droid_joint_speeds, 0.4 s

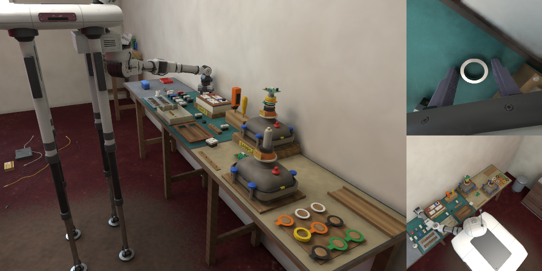R joints -41 81 95 40 94 77 136, 893 259 793, 5 4 -100, 71 -71 1, 52. Torso joints 662. Base. Camera -73 -1539 1470, 42 80 -43, 89 -46 2

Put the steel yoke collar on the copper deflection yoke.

[0.00, 0.00, 0.00, -0.01, 0.00, 0.00, 0.00, 0.76, 0.000, 0.000, 0.000, 0.000]
